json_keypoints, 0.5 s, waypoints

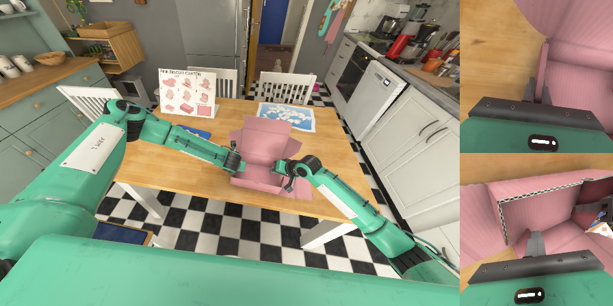R 584 -153 56, 41 44 -80, -5 88 46, 0. L 610 30 27, 50 -7 -86, -14 -99 0, 9. Base. Head 6 49. Camera 133 7 685, 65 7 -75, 11 -99 0
{"right": {"points": [534.9, -205.5, 152.0, 584.3, -161.4, 51.4, 583.4, -143.7, 60.7]}, "left": {"points": [549.6, 38.2, 130.1, 607.7, 15.9, 26.5, 611.6, 44.4, 26.6]}, "base": [0.0, 0.0, 0.000], "head": [0.108, 0.848]}

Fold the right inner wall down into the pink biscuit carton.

{"right": {"points": [531.9, -267.7, 204.8, 552.5, -202.1, 105.9, 553.8, -186.6, 118.4]}, "left": {"points": [549.4, 38.9, 126.5, 608.8, 18.1, 23.4, 612.3, 44.1, 23.6]}, "base": [0.0, -0.1, 0.000], "head": [0.106, 0.847]}
